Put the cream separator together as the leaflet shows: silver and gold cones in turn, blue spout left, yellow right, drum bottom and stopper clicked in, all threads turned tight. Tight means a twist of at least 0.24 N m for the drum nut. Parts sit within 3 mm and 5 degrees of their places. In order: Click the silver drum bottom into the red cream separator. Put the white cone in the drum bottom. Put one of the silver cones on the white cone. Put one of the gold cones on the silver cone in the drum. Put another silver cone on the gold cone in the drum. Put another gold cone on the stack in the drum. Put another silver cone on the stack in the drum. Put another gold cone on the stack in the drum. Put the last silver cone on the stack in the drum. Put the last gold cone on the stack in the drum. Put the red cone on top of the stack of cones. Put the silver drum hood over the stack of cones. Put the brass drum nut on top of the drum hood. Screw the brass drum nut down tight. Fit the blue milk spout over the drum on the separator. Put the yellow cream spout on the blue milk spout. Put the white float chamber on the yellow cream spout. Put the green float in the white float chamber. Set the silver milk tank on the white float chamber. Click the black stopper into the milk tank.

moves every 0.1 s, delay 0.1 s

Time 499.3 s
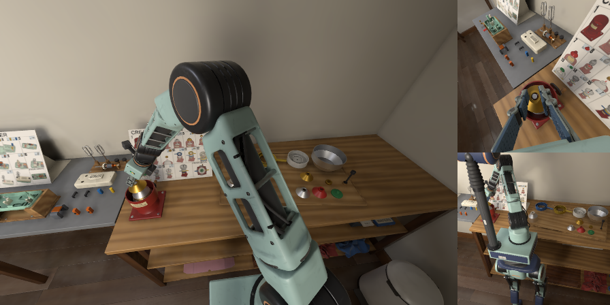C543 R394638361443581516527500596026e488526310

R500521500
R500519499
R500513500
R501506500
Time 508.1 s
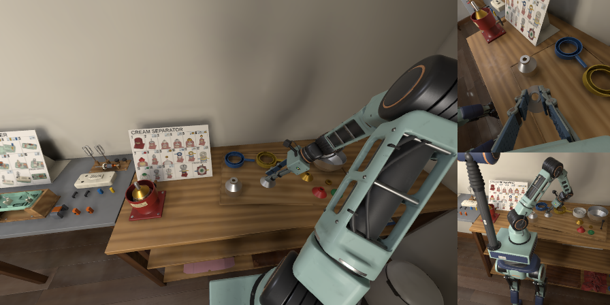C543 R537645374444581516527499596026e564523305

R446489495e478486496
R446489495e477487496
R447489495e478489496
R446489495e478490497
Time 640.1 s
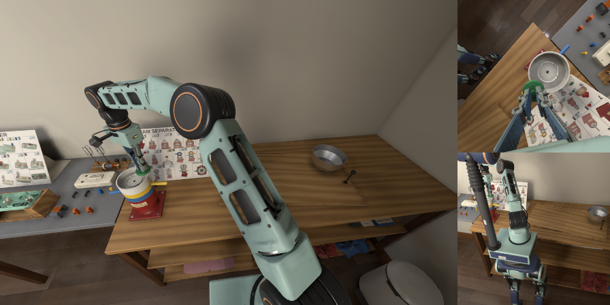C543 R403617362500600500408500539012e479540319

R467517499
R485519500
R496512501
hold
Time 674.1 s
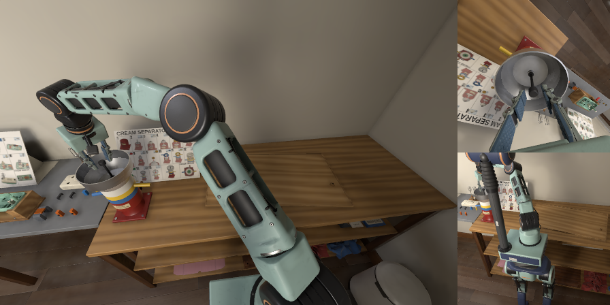C543 R376607358471594519445500416040e480537316

hold
R505490498
R512480495
R527477490500502500500
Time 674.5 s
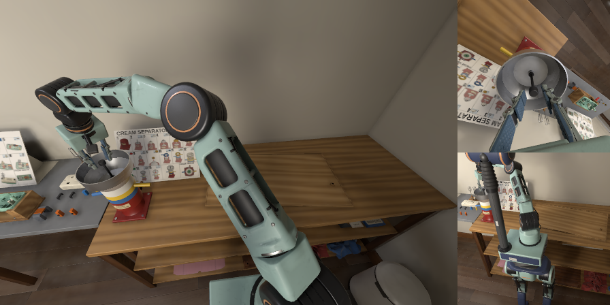C543 R379603357471594519445500416040e483534315

R540482485
R548487482499502499500
R550492481499503499500
R550497480499503499500e542470476
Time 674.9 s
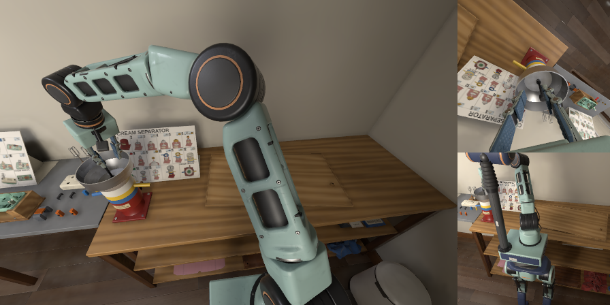C543 R398597350471594520442500419040e500519307

R551500480499503499500e540473472
R551501481e536476466
R548502482499502499500e530479461
R538502485499502499500e521484465
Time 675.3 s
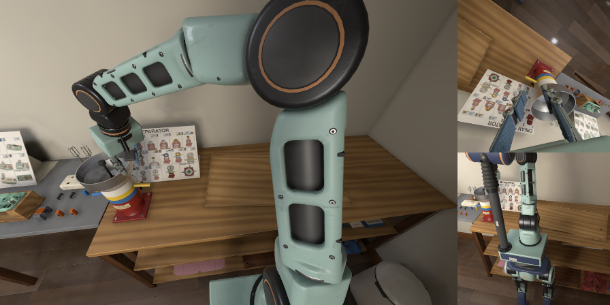C543 R419597342472594522439500421040e516507292

R526502489e512490474
R513502495499501499500e505496488
hold
hold
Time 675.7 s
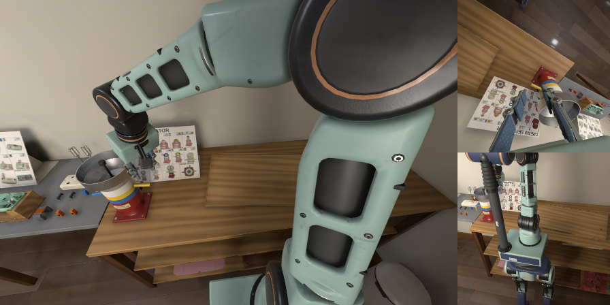C543 R427597339473594522438500422040e520505285

hold
hold
hold
hold
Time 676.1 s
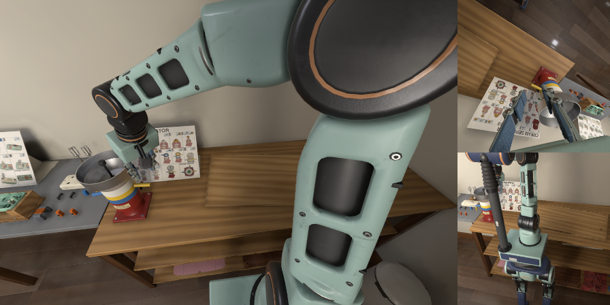C543 R427597339473594521438500422040e519505285

hold
hold
hold
hold
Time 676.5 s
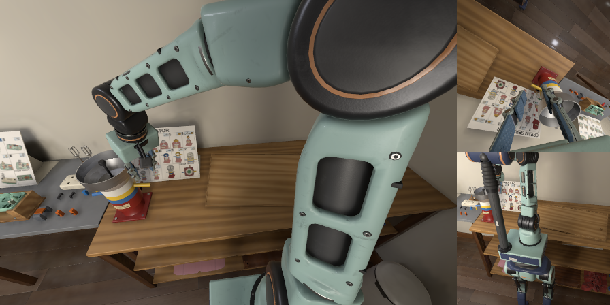C543 R426597339473594521438500422040e519505285

hold
hold
hold
hold
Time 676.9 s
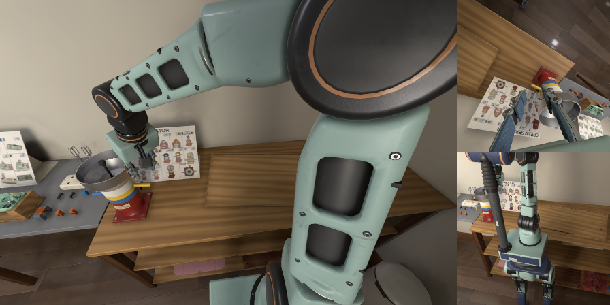C543 R426597339473594521438500422040e519505285

hold
hold
hold
hold
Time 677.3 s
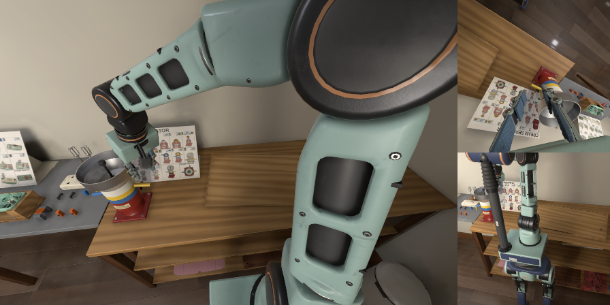C543 R426597339473594521438500422040e519505285

done
